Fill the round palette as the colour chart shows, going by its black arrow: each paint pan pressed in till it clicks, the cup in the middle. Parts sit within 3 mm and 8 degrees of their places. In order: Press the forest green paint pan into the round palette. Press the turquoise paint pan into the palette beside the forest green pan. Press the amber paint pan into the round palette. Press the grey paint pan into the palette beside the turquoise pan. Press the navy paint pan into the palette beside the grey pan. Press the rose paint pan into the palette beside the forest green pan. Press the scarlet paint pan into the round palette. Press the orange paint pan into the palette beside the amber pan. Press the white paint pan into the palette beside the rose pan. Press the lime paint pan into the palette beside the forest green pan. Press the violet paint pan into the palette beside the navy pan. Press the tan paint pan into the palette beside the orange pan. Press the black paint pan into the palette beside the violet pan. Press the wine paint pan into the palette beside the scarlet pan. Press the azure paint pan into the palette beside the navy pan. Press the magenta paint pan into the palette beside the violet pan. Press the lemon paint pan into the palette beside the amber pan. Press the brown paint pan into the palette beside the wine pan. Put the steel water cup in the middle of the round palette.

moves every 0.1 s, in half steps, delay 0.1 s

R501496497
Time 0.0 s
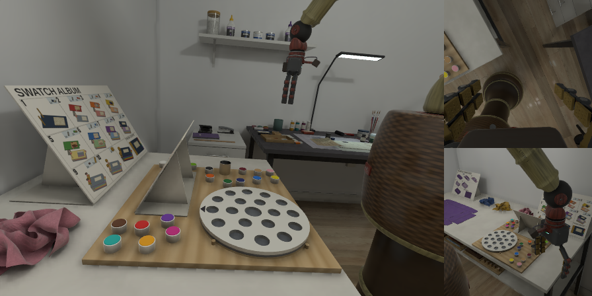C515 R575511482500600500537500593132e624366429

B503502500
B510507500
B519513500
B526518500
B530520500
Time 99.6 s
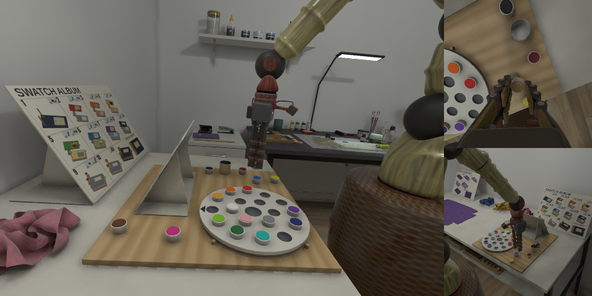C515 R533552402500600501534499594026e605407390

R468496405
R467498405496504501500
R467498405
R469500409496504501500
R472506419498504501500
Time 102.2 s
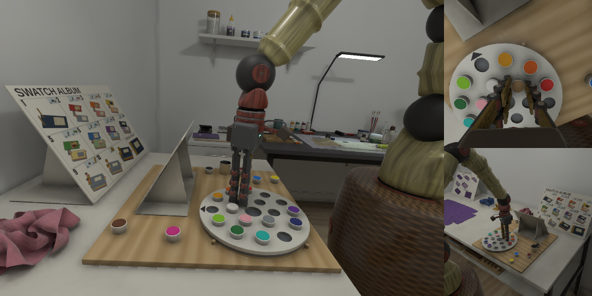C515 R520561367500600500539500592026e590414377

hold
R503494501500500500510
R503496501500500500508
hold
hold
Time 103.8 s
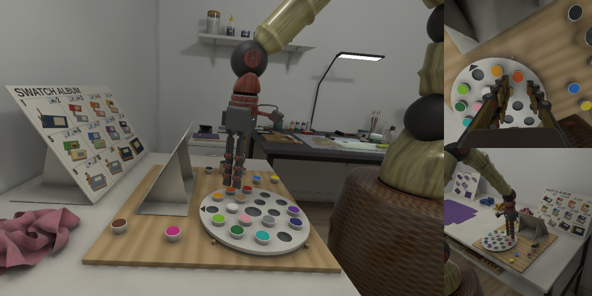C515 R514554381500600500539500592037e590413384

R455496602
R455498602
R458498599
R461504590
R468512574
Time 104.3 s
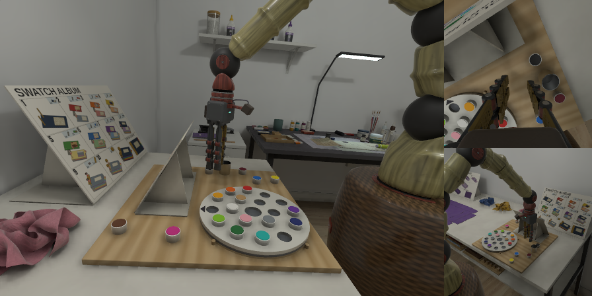C515 R501554407500600499539501592037e581419395

R480518547
R493518522
R500510506
hold
R503498501
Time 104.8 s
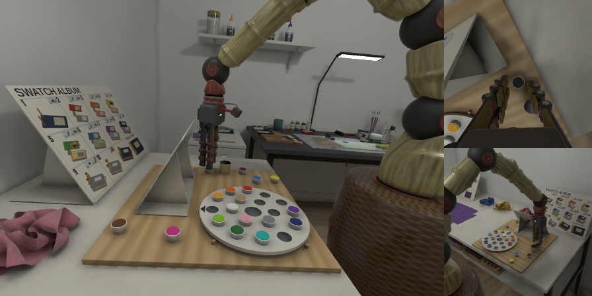C515 R497558416500600500539500592037e577422399

hold
hold
R503506501
R503516501
R503522501
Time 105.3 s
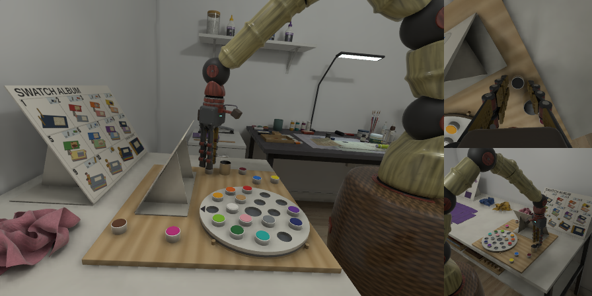C515 R497560416500600500539500592037e576423399

R503518501500500500480
R503508501
R503500501
hold
hold
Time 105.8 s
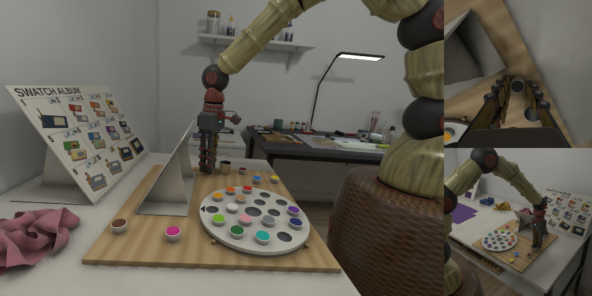C515 R497563416500600500539500592027e574424399

hold
hold
hold
R502492499
R502478499
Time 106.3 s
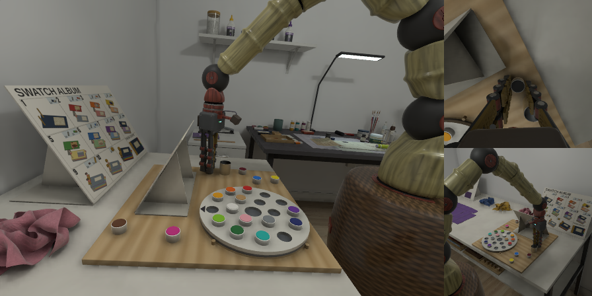C515 R497563416500600500539500592026e574424399

R506462498
R517450482
R531448462
R546462438
R557480421
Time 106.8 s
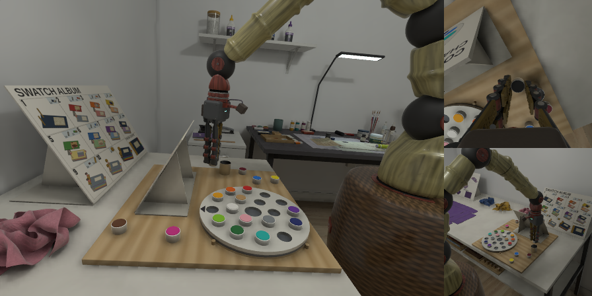C515 R503552408499600500539500592026e584417394

R564494415
R564496415
R566498416
R564496415
R564496415
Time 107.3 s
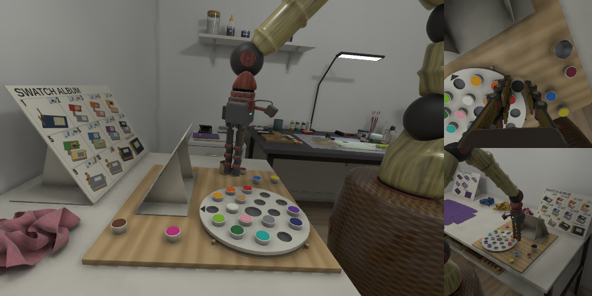C515 R519552385499600501539499592026e596410384

R563498413
R566498414
R564498415
R556504424
R547512439
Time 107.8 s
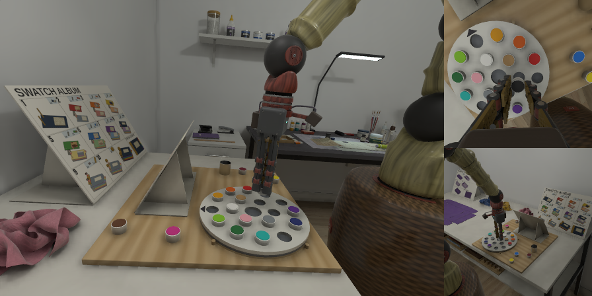C515 R536552362499600501539499592026e607407377

R527518463
R512520485
R504512499
hold
hold
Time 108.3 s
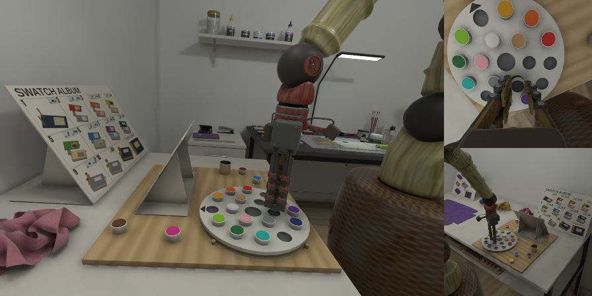C515 R539557358500600500539500592026e606408375

hold
R499504498
R499512498
R500514500
R503512501
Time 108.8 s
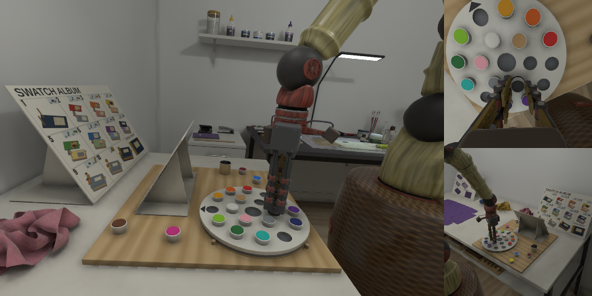C515 R539559357500600500539500592026e604409375

R504514501
R504518501
R503514501
R503514501
R503506501
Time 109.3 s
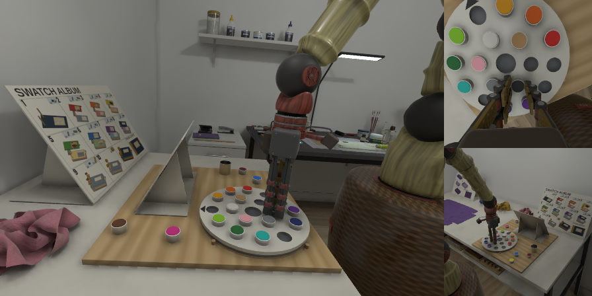C515 R539561357500600500539500592026e602410374

R503498501
R503494501
R503490501
hold
hold
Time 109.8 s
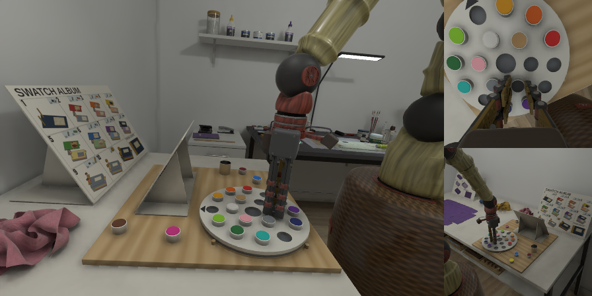C515 R539561357500600500539500592026e603410374

R503492501500500500510
R502494499500500500508
hold
hold
R503496501
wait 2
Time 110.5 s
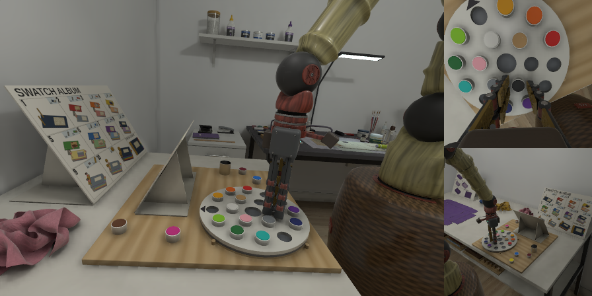C515 R539560357500600500539500592034e603410374

hold
R503482501
R502466506500500500503
R497460533500498500500
R490468565
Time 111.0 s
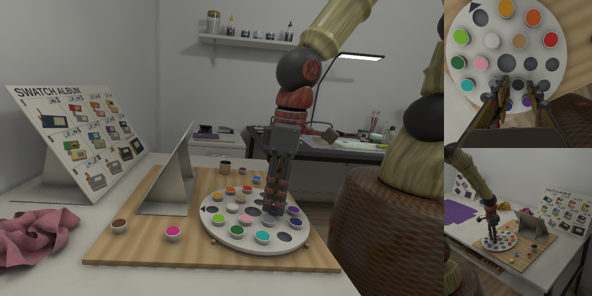C515 R539556358500600500539500592034e606408376

R484482590500496500500
R480492602
R480498608503496501500
R480498608503496501500
R482498608
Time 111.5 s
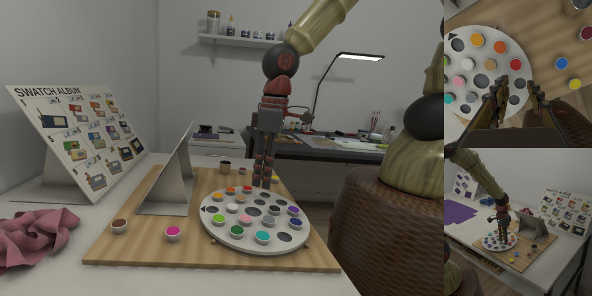C515 R534553383500600499536501593037e605408385

R481496610503496501500
R483498610
R482500608502496499500
R484506594504496499500
R487514579504496501500
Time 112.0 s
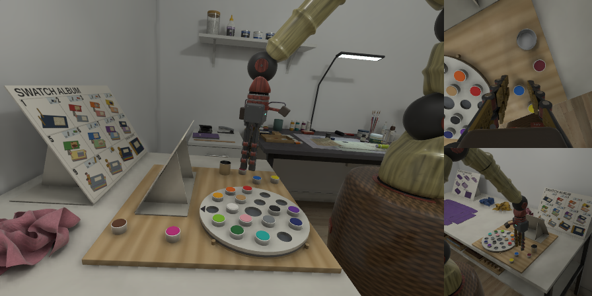C515 R528554411500600498533501594037e599410395

R492518551
R498518526503498501500
R501510508
hold
Re483496506
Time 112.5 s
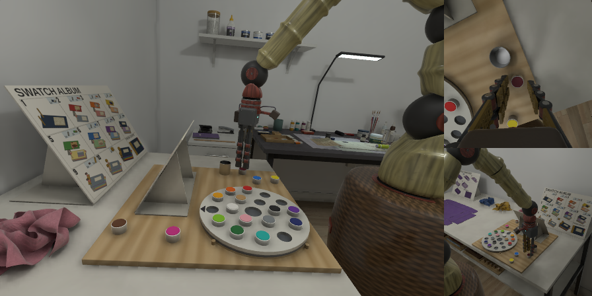C515 R526558420500600500531500595037e595413399

R503498501
hold
R503500501
R502506499
R502516499
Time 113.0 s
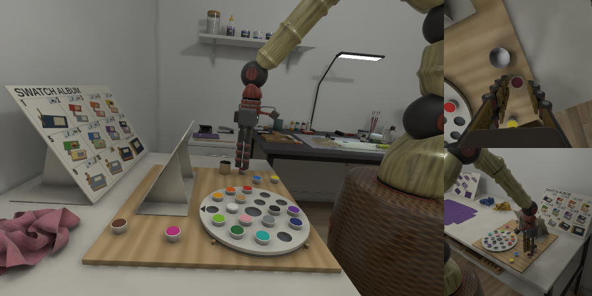C515 R526558420500600500531500595037e594412399

R500520500
R500518500500500500480
R503510501
R504504501
hold
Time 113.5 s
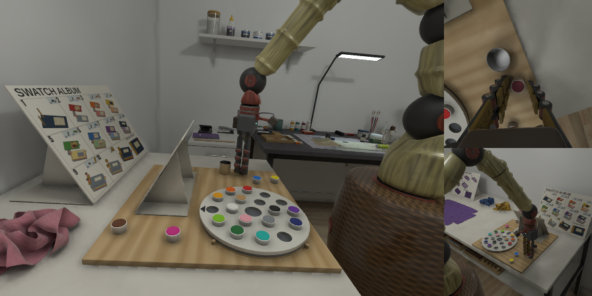C515 R526563420500600500531500595037e591414400

hold
hold
hold
R501496502
R503492501
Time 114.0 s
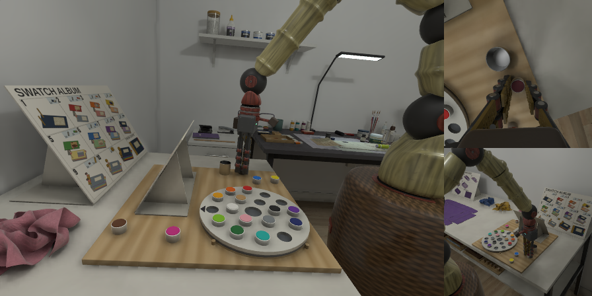C515 R526563420500600500531500595026e591414400

R503478501
R503462497
R508450480500494500500
R514450459500490500500
R520464434500488500500
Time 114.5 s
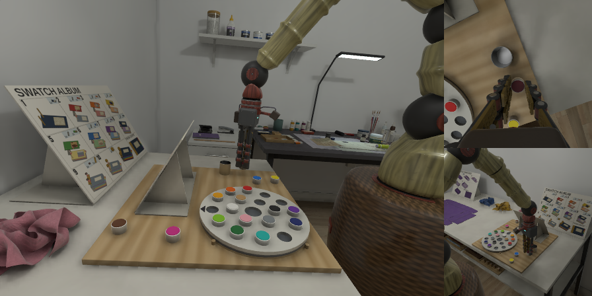C515 R527555417500600501528500596026e598410396

R524480416499486498500
R525492407497486499500
R525496407497488499500
R527498406498488501500
R528500408498486501500
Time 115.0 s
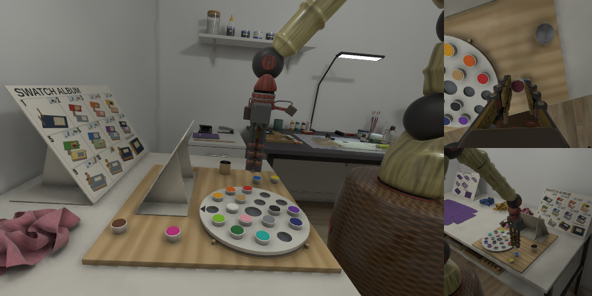C515 R533552394500600502517499599026e606407387

R526506417496486499500
R520512434496488499500
R512518462497490499500
R506520485498492501500
hold
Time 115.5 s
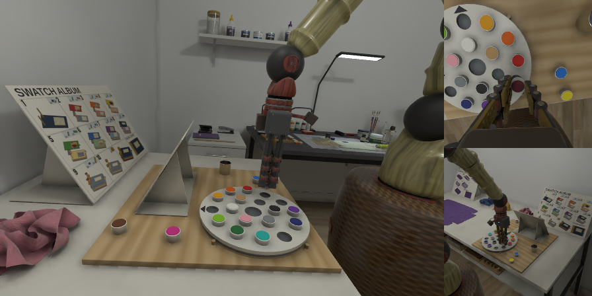C515 R537555377500600501506499600026e606407382

hold
R503496501
hold
R502500499
R504506501
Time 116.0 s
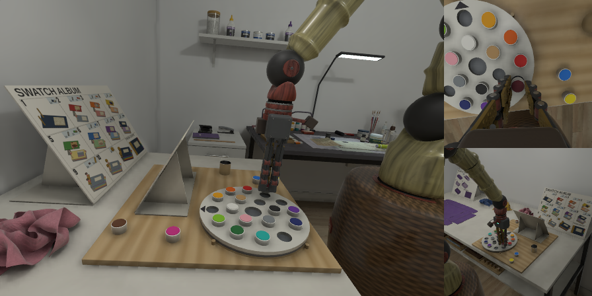C515 R537556377500600500505500600026e605407382

R504512501
R504514501
R503512501
R503514501
R503516501
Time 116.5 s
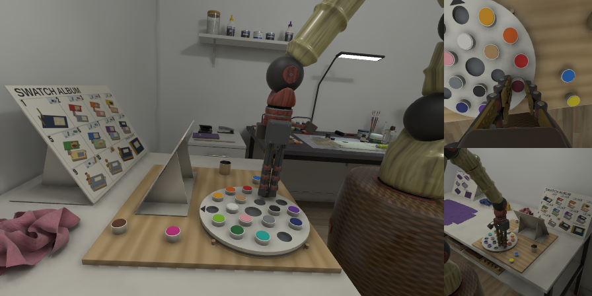C515 R538560377500600500505500600026e602409382

R503514501
R503514501
R503508501
R503500501
R503494501
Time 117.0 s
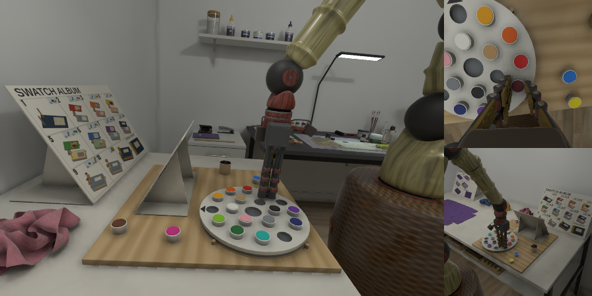C515 R538561377500600501505500600026e602409382

R503492501
hold
hold
R503494501500500500510
R503496501500500500508
hold
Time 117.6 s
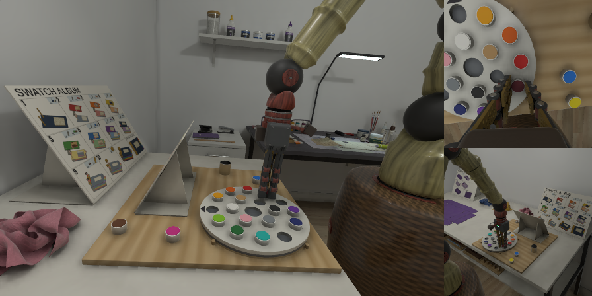C515 R538561377500600501505499600026e602409382

hold
hold
hold
hold
hold
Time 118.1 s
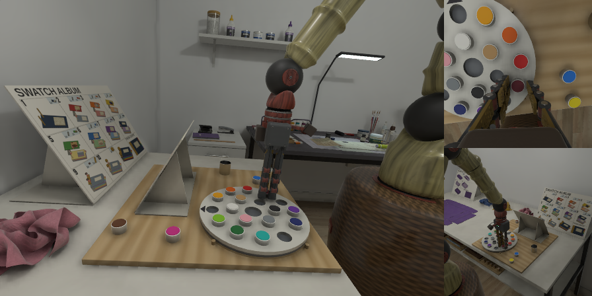C515 R538561377500600501505499600034e602409382

R502480499
R502464506
R502460529498500501503
R501470557
R496482582
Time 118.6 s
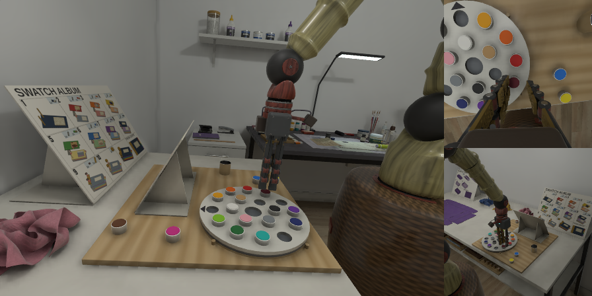C515 R537554383500600499505501600034e607407384

R496494592
R498506587502500499503
R499514572
R500518544
R501518521
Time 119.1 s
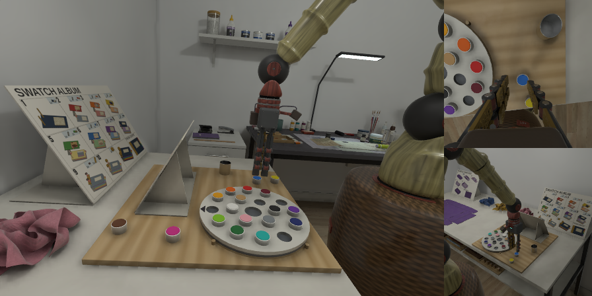C515 R536556403500600499505501600037e604408391

R503510508
hold
hold
hold
R502508499
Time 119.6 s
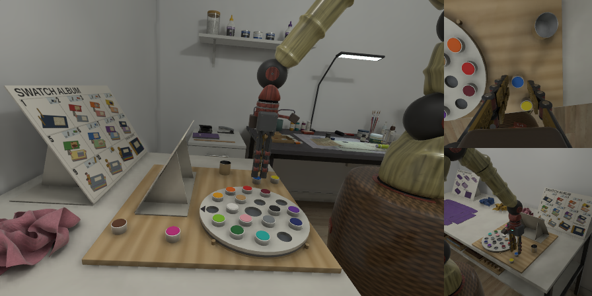C515 R536558404500600500505500600037e603409391

R502518499
R503520501
R501516502500500500480
R503510501
R503504501
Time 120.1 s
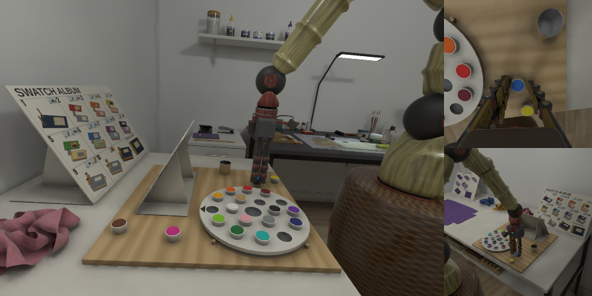C515 R536563404500600500505500600036e599411392

hold
hold
hold
hold
R502496499
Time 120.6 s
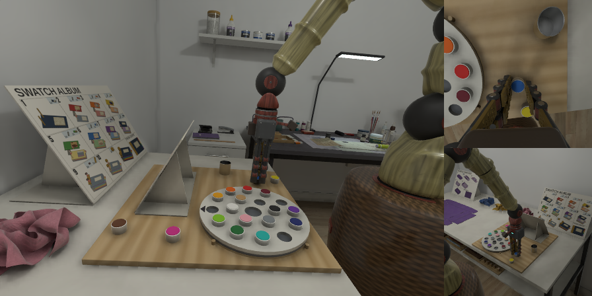C515 R536563404500600500505500600026e599411392

R502492499
R503478501
R504462499
R504450480
R504450456
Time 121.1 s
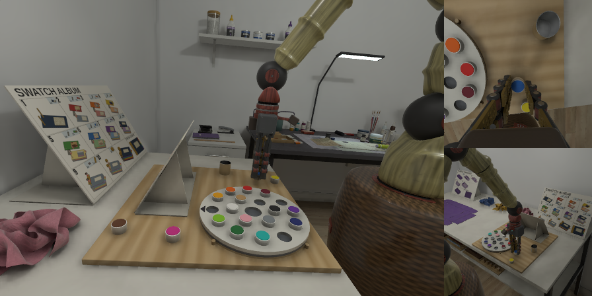C515 R536557402500600500505500600026e604408391

R505464428500500500500
R507482411
R507492403
R506496401
R506498401
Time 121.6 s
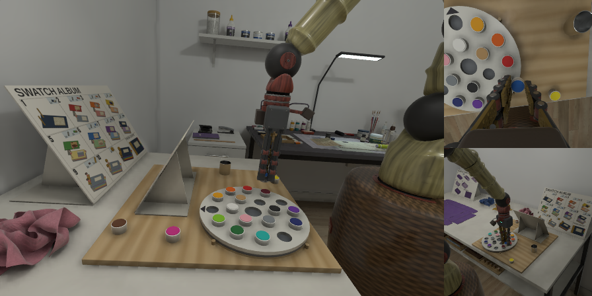C515 R537552379500600502505498600026e609406383

R508498400
R508498400
R508498400
R508498400
R509500402
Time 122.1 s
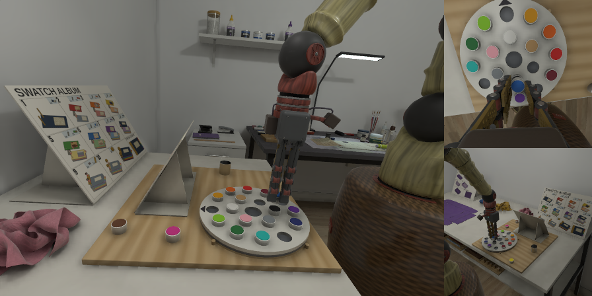C515 R539552352500600502505498600026e608407374

R508506413
R506514430
R503518459
R503518484
R504510499
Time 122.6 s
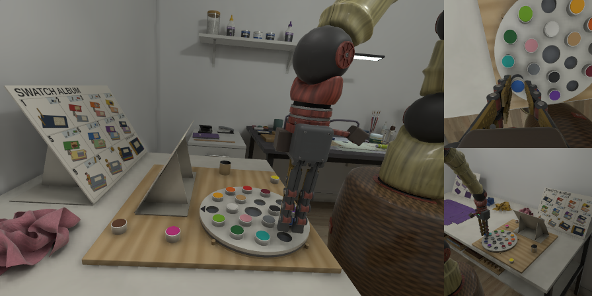C515 R540556337500600501505499600026e604409367

hold
hold
hold
R500506500
R499514503
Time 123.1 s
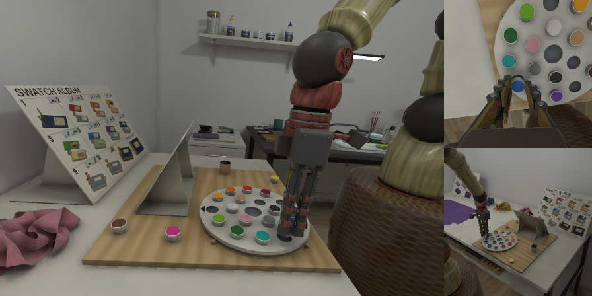C515 R540557337500600500505500600026e603410367

R501516502
R503512501
R503514501
R503516501
R503514501
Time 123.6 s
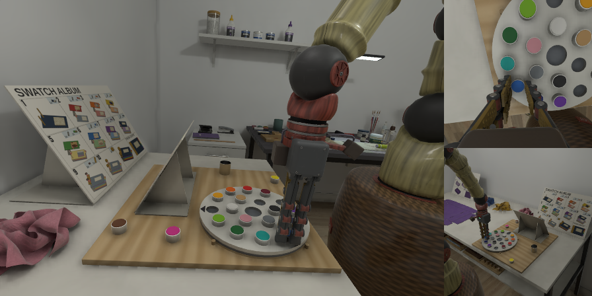C515 R539561337500600500505500600026e600411366

R503516501
R503508501
R503500501
R503496501
R503492501
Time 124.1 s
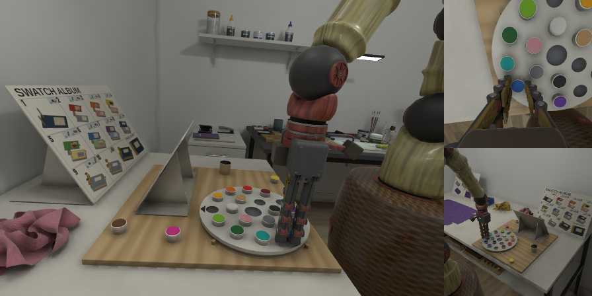C515 R539561337500600500505500600026e600411366

hold
hold
R503494501500500500510
R503496501500500500508
hold
hold
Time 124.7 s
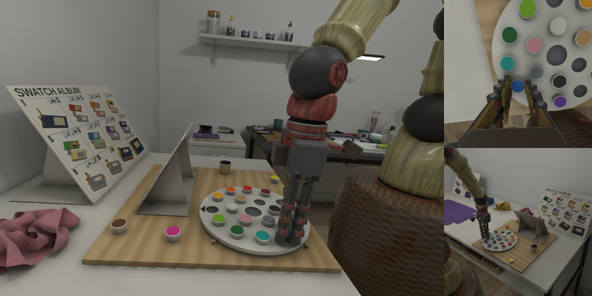C515 R539561337500600500505500600028e600411366

hold
hold
hold
hold
R503482501
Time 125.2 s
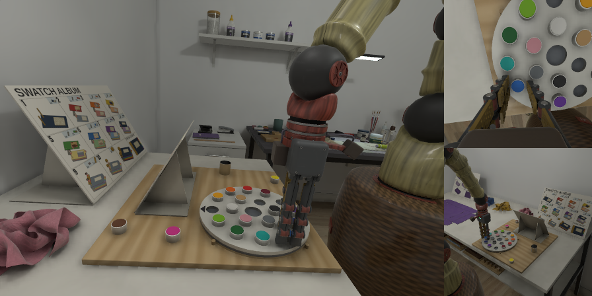C515 R539561337500600500505500600034e600411366

R496466501
R470460500500494500503
R438468498500486500500
R410482495500482500500
R395492496500482500500
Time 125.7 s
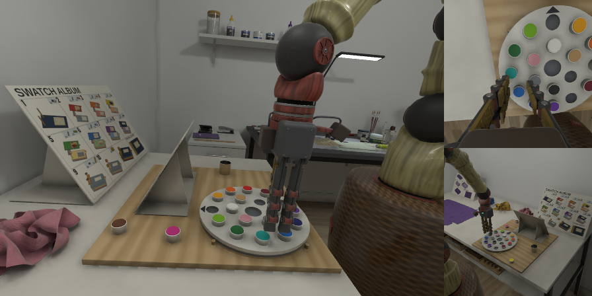C515 R527554336500600500497500600034e596412366

R391496497501482502500
R393496497501484502500
R395496496501484502500
R395498496501484502500
R406506498499482503500
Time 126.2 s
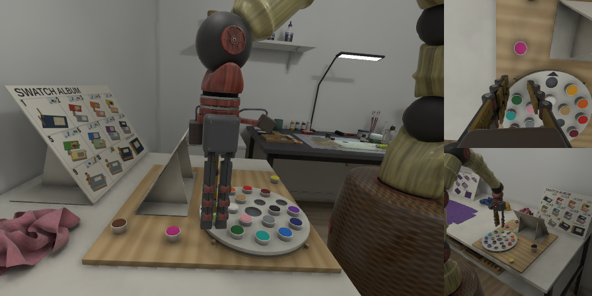C515 R498554335501600500481500598037e577422363

R425512498499482503500
R453516499499486504500
R479516501501492504500
R498510501501496502500
hold
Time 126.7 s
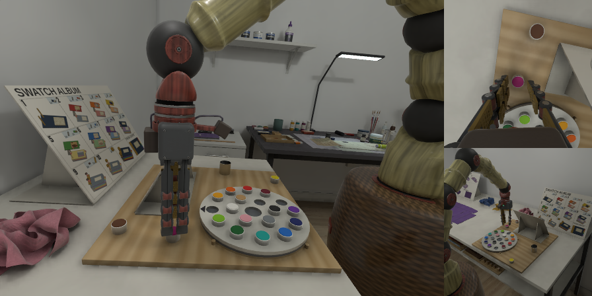C515 R486558334501600500471500596037e568429361

R503496501
hold
R501498502
R501506502
R501514502
R503518501
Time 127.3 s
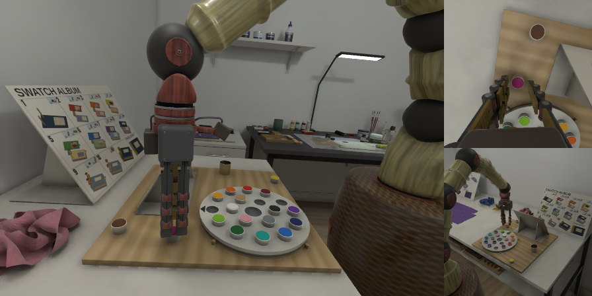C515 R485560335500600500471500596037e567430361

R503516501500500500480
R503510501
R503502501
hold
hold
